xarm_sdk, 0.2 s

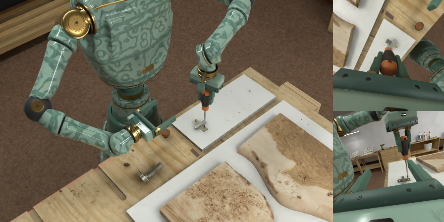R 394 -127 1062, 0 99 10, 100 0 1, 96. L 465 15 1087, 1 -1 -100, -95 -31 -1, 31. Base. Camera 1263 -820 2274, -52 43 -74, 64 76 -1
right.set_servo_cartesian([394.2, -126.6, 1062.4, 3.4, -84.2, -93.1])
right.set_gripper_position(739)
left.set_servo_cartesian([465.3, 14.8, 1086.5, -179.5, -0.5, -71.7])
left.set_gripper_position(243)
base.move(0.0, 0.0, 0.0)

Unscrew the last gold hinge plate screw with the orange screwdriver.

right.set_servo_cartesian([394.1, -126.5, 1062.4, 3.4, -84.2, -93.2])
left.set_servo_cartesian([464.5, 15.4, 1087.3, -179.5, -0.6, -96.7])
left.set_gripper_position(171)
base.move(0.1, -0.2, 0.0)
